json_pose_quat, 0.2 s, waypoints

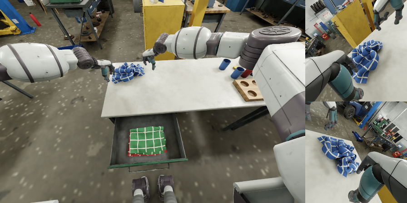R 881 -46 910, 9 -7 -99, 73 68 2, 40, tips 22 18 153, 22 102 155, 9 54 93. L 794 261 904, 0 1 -100, -96 29 0, 56, tips 21 -20 153, 30 -96 155, 6 -96 154. Base. Camera 178 -6 1444, 55 -5 -84, -9 -100 0
{"right": {"position": [0.881, -0.046, 0.910], "rotation": [0.057, 0.401, 0.914, -0.014], "gripper": 0.040, "thumb": [0.022, 0.018, 0.153], "index": [0.022, 0.102, 0.155], "middle": [0.009, 0.054, 0.093]}, "left": {"position": [0.794, 0.261, 0.904], "rotation": [0.003, -0.597, 0.802, 0.002], "gripper": 0.056, "thumb": [0.021, -0.020, 0.153], "index": [0.030, -0.096, 0.155], "middle": [0.006, -0.096, 0.154]}, "base": [0.000, 0.000, 0.000]}

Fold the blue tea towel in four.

{"right": {"position": [0.882, -0.044, 0.906], "rotation": [0.069, 0.323, 0.944, -0.015], "gripper": 0.036, "thumb": [0.022, 0.020, 0.153], "index": [0.022, 0.097, 0.155]}, "left": {"position": [0.796, 0.259, 0.900], "rotation": [0.003, -0.572, 0.820, 0.002]}}
